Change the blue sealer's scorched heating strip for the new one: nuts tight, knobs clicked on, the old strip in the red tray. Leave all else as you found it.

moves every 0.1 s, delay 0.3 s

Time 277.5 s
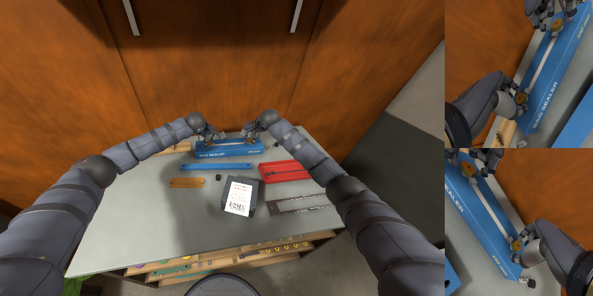C543 R532618393513598515440496580019t515523624i515570625m506544573r490540565l478540559e582589302 L480618388483598509475504403017t515476624i515430626m507457571r491461564l479461559e418576311 E500543

R500499500500469501500t500505500i500496500 L500499501500469501500t500495500i500507500r500499501
Lt500495500
Rt500504500i500496500 Lt500495500i500501499
R499499499500502500500t499499500i500495500 L499499499500502501500t500498499i501506498
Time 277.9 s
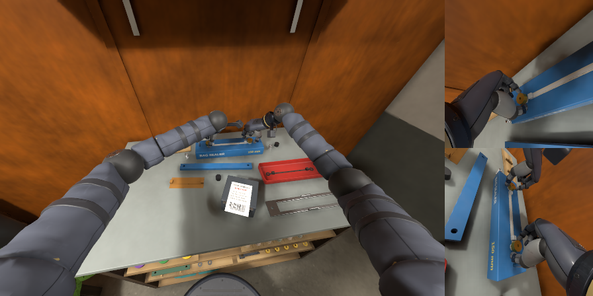C543 R532618393501598520405495532016t515526624i515569625m506544574r490540566l479539559e580583305 L480618388481598498534505406014t515474624i515433626m507456574r490460566l479461559e434575314 E500543

R500500499500516500500t500499500i500495500 L500500499500515501500t500492498i502513497m500500498r500500498l500500499
R499500500500533500500t500502500i500499500 L500500499500533500500t500486496i502519495m500500497r500500497l501500497e462500495
R499500500500542500500t501509498i501493498m500500499r500500499l500500499 L500499497500543500500t501483495i503519494m500500497r500500497
R498500500500545500500t501515496i502486496m500500497r500500497l500500497e500512494 L499499497500545500500t501482495m500500497r500500497l501499497
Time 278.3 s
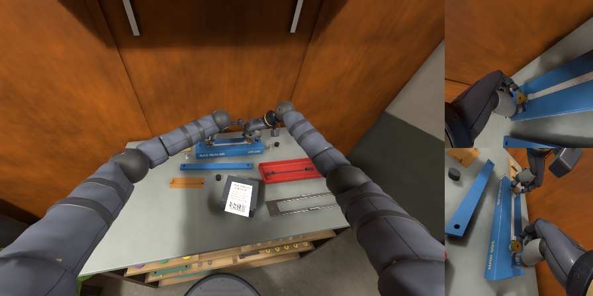C543 R532618393503598519408495540015t515525625i515566626m506544574r490540566l479539559e581584304 L480618388480598500527505404011t516472624i515435626m507456574r490460566l478461559e432575314 E500543

R498500500500546500500t502517495i503483494 L499499497499546500500i503519494m500500497r500500497
R499499501500547500500t502514496i502485495m500500497r500500497l501501497 L499499497499547499500m500500497r500500497l500500498
R499499501500546500500t503515496i502484495m500500497r500500497 L498499498500546499500m500500497r500500497l500500498e476493493
R499499501500542500500m500500497l501501498 L498499498501542499500
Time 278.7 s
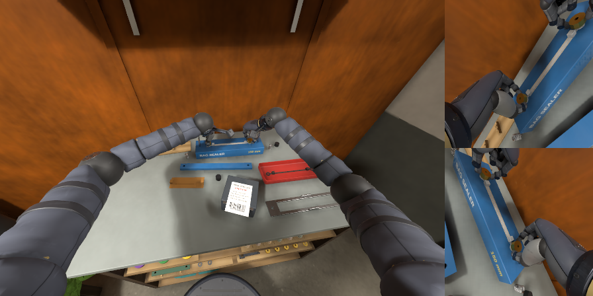C543 R532618393514598513451495587010t514529624i515565625m506544571r490540563l479539557e582589302 L480618388483598511463504407010t516471624i515436626m507456569r490460562l479460555e415575311 E500543

R500499500500536499500m500500497r500500497l500500498 L499499499501535499500m500500497r500499497l500499498
R500499500500521499500t503516495m500500497l500500498 L499499500500521499500
Rt502511497i502489497 Lt500488497i502514496r500500499
Rt501503499i501497499m500500501r500500501l500500501 Lt499496499i500504499m500500501r500501501l500500501
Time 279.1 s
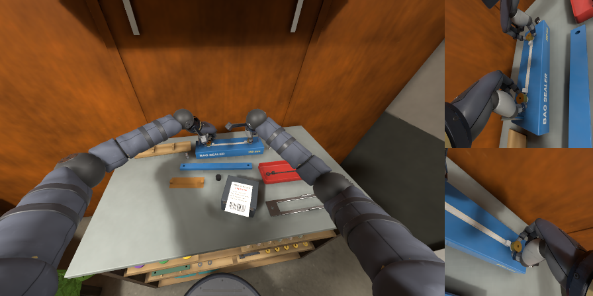C543 R532618393519598503510495599010t514529624i515565625m507544568r490540560l479540554e570589305 L480618387493598519416505446010t516471624i515436626m507456566r490460558l479460553e408573308 E500543

R500499499500496500500t500499500i500501500m500500502 L501499499500496500500t499501500i500499500m500500502
R500499499500483500500t500498500i500502500 L501500500500482500500t500502500i500497500r500500501l500501501
R500499498500469500500t500497500i500503500 L501500500500469500500t500503500i500496500
R501500498500460500500 L502500500500460500500t500504500i500495500r500500501
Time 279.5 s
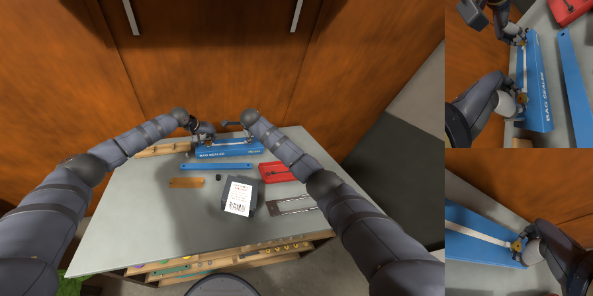C543 R532618393519598502514495599012t514528624i515566625m507544567r490540560l478540554e569589306 L480618387495598519414505449012t516473625i515435626m507456566r490460558l478459553e408573308 E500543

R502500498500455500500 L502500501500455500500t499502500m500500502r500500503l500500502
R502500498500454501500t500499500m500500502r500500501l501500501 L502500502500454500500i500499500m499501505r500500504
R502500499500454501500t500499500m500500504r500500503l500500502 L501500501500454500500m499500506r500501503
R502500500500454501500m500500504r500501503l500500503 L501500501500454500500m499500505r500500502l501500502
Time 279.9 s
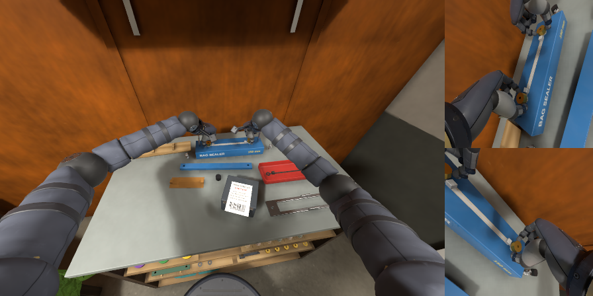C543 R532617393516598512460496592016t514525624i515569625m507544568r490540560l478540554e580590302 L480618388485598513453505412018t516476625i515429626m507456567r490460560l478460554e412573310 E500543

R502499500500454501500r500501503l500500502 L501500501499454500500m500500502r500500502
R501499500500463501500t501504500i500496500m499500503r500500503l501499503 L501500501499463501500t500494500i500508500m500500502r500499503l501501504
R500499500500481501500 L500500500500481501500m500500501
Rt501504500i500495500l500499502 Lt500494499i501508499
